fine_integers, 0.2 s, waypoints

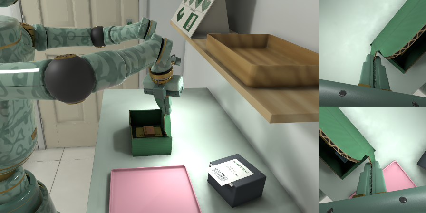R 609 -121 982, 19 18 -96, 88 -47 9, 2. L 609 118 981, 19 -18 -97, -88 -47 -9, 2. Base. Camera 467 -878 1366, 14 89 -43, 99 -14 3
60915,-12127,98207,-26110,-15913,-4009,182,60856,11775,98110,26183,-15950,3996,182,0,0,0

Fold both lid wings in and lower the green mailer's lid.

60316,-11936,97983,-27367,-13908,-4411,0,60230,11520,97935,27392,-13994,4471,0,0,-2,-3
